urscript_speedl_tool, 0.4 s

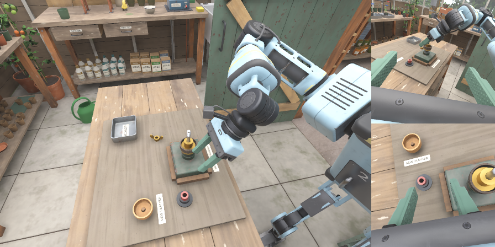R 44 441 296, -59 79 -14, -20 2 98, 53. L 310 312 -33, -57 7 82, 82 0 57, 110. Base. Camera 604, 0 71 70, 100 -1 0

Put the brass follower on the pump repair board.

speedl(in_tool([-0.025, 0.180, -0.036, -0.14, 0.03, 0.18]), a=5) # right
rq_move(132) # right
speedl(in_tool([0.000, 0.000, 0.000, 0.00, 0.00, 0.00]), a=5) # left
rq_move(0) # left
set_base([0.000, 0.000, 0.000])
